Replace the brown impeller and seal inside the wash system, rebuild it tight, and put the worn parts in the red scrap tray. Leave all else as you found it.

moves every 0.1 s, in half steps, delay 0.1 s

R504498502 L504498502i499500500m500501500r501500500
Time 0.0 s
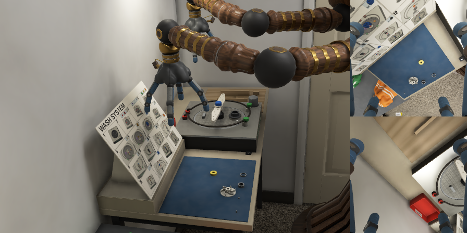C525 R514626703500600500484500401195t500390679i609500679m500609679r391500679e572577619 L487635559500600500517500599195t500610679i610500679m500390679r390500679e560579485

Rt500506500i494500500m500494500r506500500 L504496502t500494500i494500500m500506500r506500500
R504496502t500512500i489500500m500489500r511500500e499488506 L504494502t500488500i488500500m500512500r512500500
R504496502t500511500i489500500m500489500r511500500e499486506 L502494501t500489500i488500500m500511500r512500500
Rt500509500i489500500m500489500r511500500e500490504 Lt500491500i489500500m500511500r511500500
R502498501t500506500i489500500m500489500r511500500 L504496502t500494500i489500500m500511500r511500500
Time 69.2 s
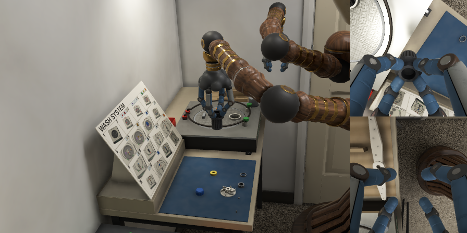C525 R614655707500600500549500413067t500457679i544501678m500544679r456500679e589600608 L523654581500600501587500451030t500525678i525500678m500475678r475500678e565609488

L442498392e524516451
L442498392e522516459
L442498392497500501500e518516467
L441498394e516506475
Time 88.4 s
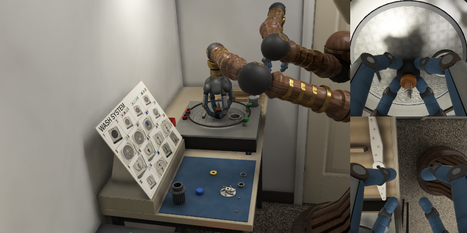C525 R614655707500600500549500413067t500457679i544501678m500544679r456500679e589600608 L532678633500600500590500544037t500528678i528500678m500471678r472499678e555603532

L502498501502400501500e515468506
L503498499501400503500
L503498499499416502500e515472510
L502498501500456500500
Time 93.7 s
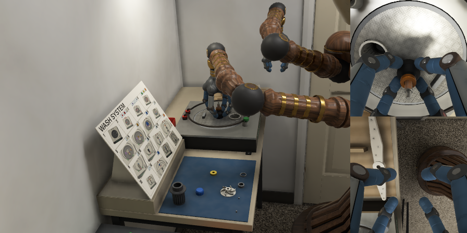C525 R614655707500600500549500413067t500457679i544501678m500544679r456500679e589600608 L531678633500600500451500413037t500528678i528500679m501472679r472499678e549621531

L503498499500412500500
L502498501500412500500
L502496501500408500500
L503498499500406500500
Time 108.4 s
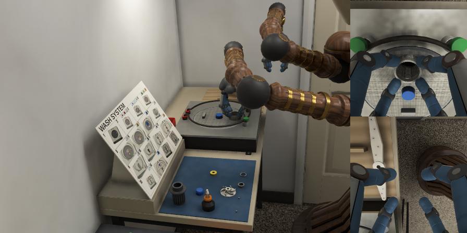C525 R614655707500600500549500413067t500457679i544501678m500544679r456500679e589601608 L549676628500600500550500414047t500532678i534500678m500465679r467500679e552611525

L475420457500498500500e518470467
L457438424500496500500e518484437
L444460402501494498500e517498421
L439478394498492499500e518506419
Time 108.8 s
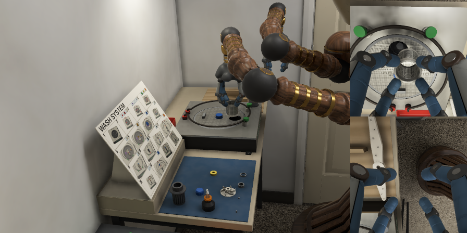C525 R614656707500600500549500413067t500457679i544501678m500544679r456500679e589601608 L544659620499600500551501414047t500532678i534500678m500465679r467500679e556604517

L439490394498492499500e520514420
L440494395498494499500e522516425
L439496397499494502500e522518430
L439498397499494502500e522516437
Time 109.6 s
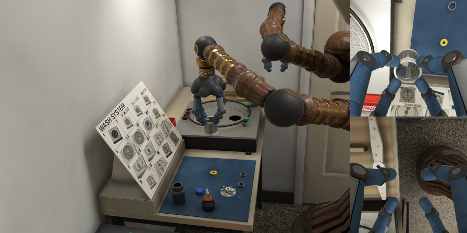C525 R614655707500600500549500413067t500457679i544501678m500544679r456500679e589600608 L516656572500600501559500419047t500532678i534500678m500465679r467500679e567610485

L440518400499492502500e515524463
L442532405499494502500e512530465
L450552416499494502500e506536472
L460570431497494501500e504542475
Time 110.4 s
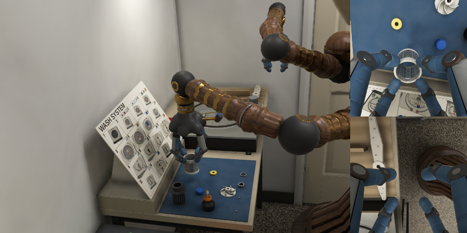C525 R614655707500600500549500413067t500457679i544501678m500544679r456500679e589600608 L496675538500600500566500425047t500532678i534500678m500465679r467500679e573624470

L502528501e496518500
L503514504e497510501
L503504504e496508503
L501502503t500488495m501520491r518499492
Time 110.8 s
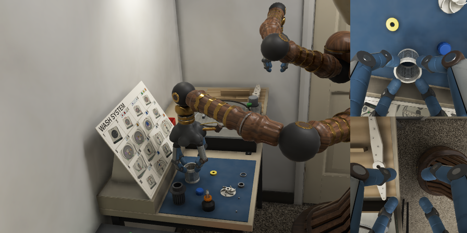C525 R614655707500600500549500413067t500457679i544501678m500544679r456500679e589600608 L495684537500600500566500425047t500532678i534500678m500465679r467500679e572628469

hold
hold
Lt500491496i486500494m500515494r514499494
Lt500497499i495500498m500505498r505500498
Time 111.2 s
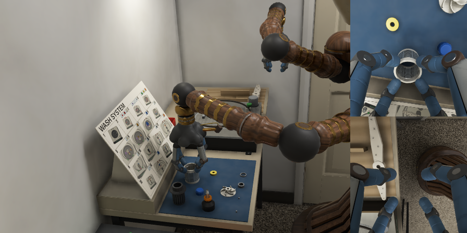C525 R614655707500600500549500413067t500457679i544501678m500544679r456500679e589601608 L495685537500600500567500425048t500532679i534500678m500465679r467499679e572628469

Lt500501500i501500500m500499500r499500500
Lt500501500r499500500
Lt500501500i501500500m500498500r498500500
Lt500502500i502500500m500498500r498500500
L504498502t500504500i504499500m500495500r496500500
L504498502t500504499i504499500m500497500
Li502500500m500499500r497500500
Lt500501500
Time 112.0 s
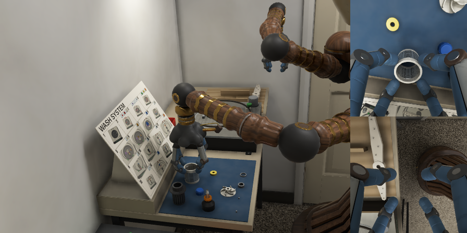C525 R614655707500600500549500413067t500457679i544501678m500544679r456500679e589601608 L495685538500600500566500425059t500538679i540500679m500460679r462500679e572628469

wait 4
L503496504
hold
hold
hold
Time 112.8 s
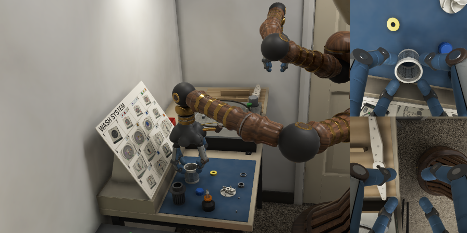C525 R614655707500600500549500413067t500457679i544501678m500544679r456500679e589601608 L495685538500600500567500425059t500539679i540500679m500461679r461500679e572628469

R482502488500504500500t500505500i496499500m500496500r504500500 L502482501
R461504472500510500500 L502464501
R440506456500514500500m500496500r504500500 L502458501
R424508448500518500500t500503500i496500500m500496500r504500500e510560444 L504462502
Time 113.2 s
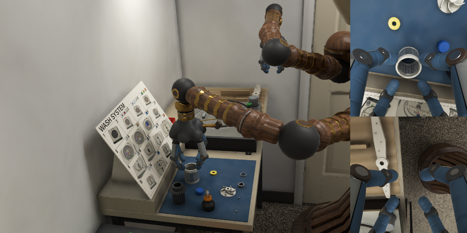C525 R609656704500600500546500411061t500460679i541500678m500541679r459500679e589605604 L495681538500600500566500425059t500539679i540500679m500461679r461500679e572627469

R412512439499520502500t500502499i497500499m500497499r503500499e531536433 L504474502
R405512436499520502500t500507498i490500497m500490497r510500497e548512432
R403510432499522502500t500501500i500501500m500499500r501500500e546508439
R401510431498522504500t500504499i494500498m500493498r507500498e548496449
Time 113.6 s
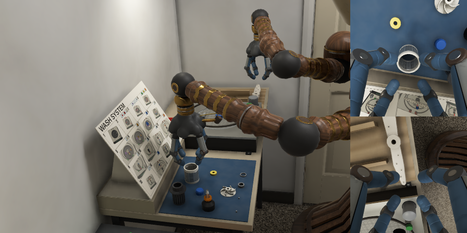C525 R590658690501600501533500406052t500464678i536500677m500536678r464500678e595613590 L495676538500600500566500425059t500539679i540500679m500461679r461500679e572624470

R400510433498522504500t500497501i503500502m500504502r496500502e538502459
R402510434499522502500t500497501e533496468
R402510434499522502500e524500477
R401510431498522504500
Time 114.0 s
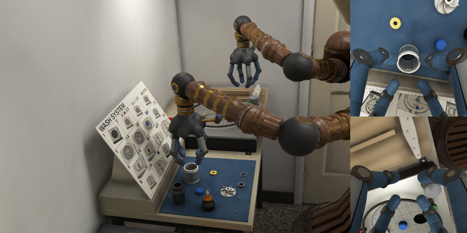C525 R565661673502600501514500401053t500464678i536500678m500536678r464500679e604614581 L495676538500600500566500425059t500539679i540500679m500461679r461500679e572624470

R401512431498522504500e507508490
R400510433498522504500e507494495
R402510434500522504500e496508500
R403514435500522504500e484526505
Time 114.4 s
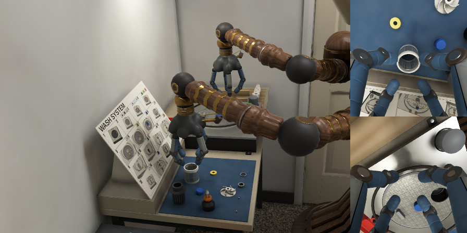C525 R543664657502600501497501400055t500463679i537500679m500537679r463500679e606615578 L495676538500600500566500425059t500539679i540500679m500461679r461500679e572624470

R405518436498522504500e484516509
R410522440498522504500e487492516
R423526449498518504500e485498515
R440530459498514504500
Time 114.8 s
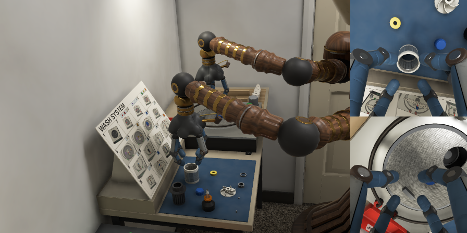C525 R525668645502600501482501402055t500463679i537500679m500537679r463500679e603617579 L495676538500600500567500425059t500539679i540500679m500461679r461500679e572624470

R460534474498510504500
R478534486498506504500
R492520498
hold
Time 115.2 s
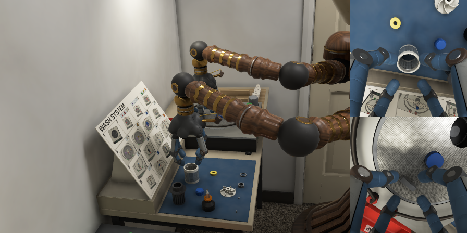C525 R515675638501600501474501403055t500463679i537500679m500537679r463500679e600622581 L495676538500600500566500425059t500539679i540500679m500461679r461500679e572624470

hold
R502498501499500502500
hold
R502500501
R504504502
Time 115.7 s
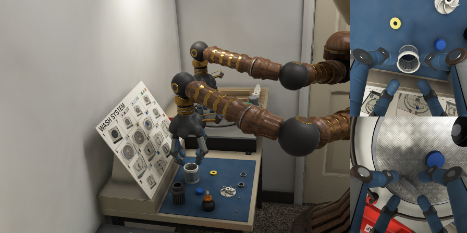C525 R514676638500600500474500403055t500463679i537500679m500537679r463500679e600622581 L496676538500600500567500425059t500539679i540500679m500461679r461500679e572624470

R504506502
R504508502
R502508501
R502508501
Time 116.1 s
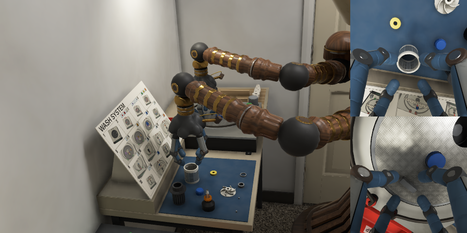C525 R515678638500600500474500403055t500463679i537500679m500537679r463500679e601623580 L495676538500600500566500425059t500539679i540500679m500461679r461500679e572624470

R502506501
R504508502
R504508502
R502508501
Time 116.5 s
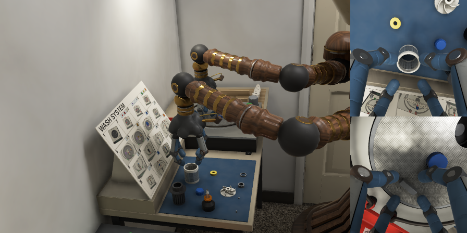C525 R514679637500600500474500403055t500463679i537500679m500537679r463500679e601624580 L495676538500600500566500425059t500539679i540500679m500461679r461500679e572624470

R502508501
R504508502
R502498501
Rr499501500
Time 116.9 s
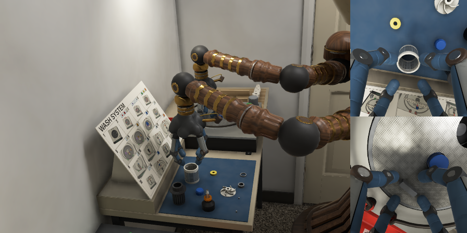C525 R514681637500600500474500403054t500463679i536500678m500537679r463499679e600624580 L496676538500600500566500425059t500539679i540500679m500461679r461500679e572624470

hold
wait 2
R504500502
Rt500503500i497500500m500496500r504500500
Rt500505500i496500500m500495500
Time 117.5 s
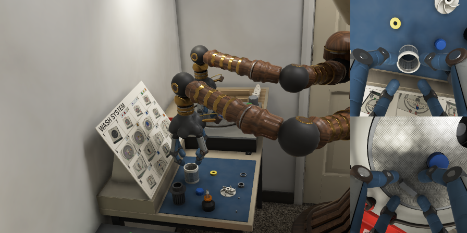C525 R514681637500600500474500403055t500463679i537500679m500537679r462500679e600624580 L496676538500600500566500425059t500539679i540500679m500461679r461500679e572624470

Ri496500500r505500500
Rt500505500i496500500m500495500r505500500
Rt500504500i496500500m500495500r505500500
Rt500504500i496500500m500495500r505500500
